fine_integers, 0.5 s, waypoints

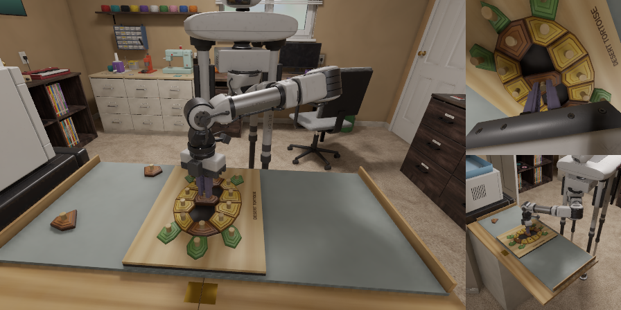R 640 -186 56, 0 1 -100, 61 79 1, 13. Base. Camera 1147 -193 449, -86 14 -48, 16 99 1
63953,-18573,5647,-10053,-29749,-146,1267,0,0,0

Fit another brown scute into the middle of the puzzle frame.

63979,-18544,4769,-10188,-29701,-153,0,10,12,0
